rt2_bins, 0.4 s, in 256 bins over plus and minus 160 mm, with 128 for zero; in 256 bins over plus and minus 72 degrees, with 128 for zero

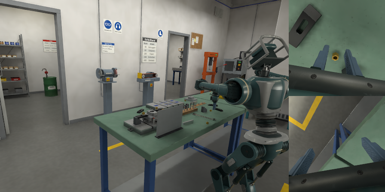R 318 -360 195, 0 0 -100, 34 94 0, 110. L 459 -32 39, 0 0 -100, -63 77 0, 36. Base. Camera -741 1173 502, 91 -35 -23, -36 -93 3

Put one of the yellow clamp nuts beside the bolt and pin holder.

0 128 128 128 128 128 128 0 141 140 128 128 128 133 171 128 128 128
